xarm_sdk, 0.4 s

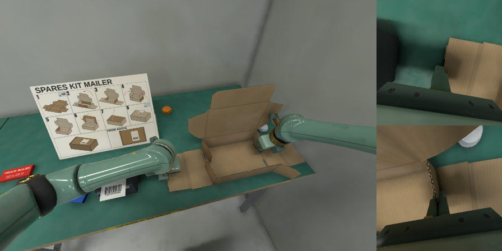R 525 -312 825, 28 7 -96, 26 -97 0, 2. L 418 93 818, 25 8 -97, 18 -98 -3, 0. Base. Head 0 47. Camera 141 1 1381, 68 0 -73, 0 -100 0
right.set_servo_cartesian([525.4, -312.2, 825.4, 179.9, -16.7, 15.1])
right.set_gripper_position(19)
left.set_servo_cartesian([417.8, 93.0, 817.9, -178.1, -14.9, 9.9])
left.set_gripper_position(0)
base.move(0.0, 0.0, 0.0)
head.move(0.1, 46.9)

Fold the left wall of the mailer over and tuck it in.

right.set_servo_cartesian([523.5, -311.5, 814.1, 180.1, -16.1, 15.6])
right.set_gripper_position(0)
left.set_servo_cartesian([417.1, 89.7, 825.5, -191.1, -15.0, 20.1])
base.move(0.0, 0.1, 0.0)
head.move(0.0, 47.0)
